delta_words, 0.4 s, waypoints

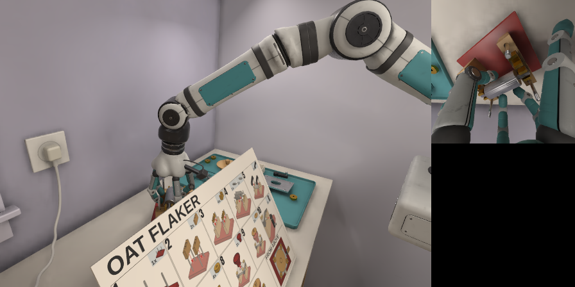R -116 390 588, -10 99 8, -99 -9 -10, 41, tips 0 -28 147, 110 -36 132, 16 23 147, -17 23 146, -108 -35 133. Base. Camera 1259, 1 36 93, 100 -4 0

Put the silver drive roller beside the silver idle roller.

R up 11 near 1 close 1t500500500i504499497m500500499r500500500l496498496 B500500500
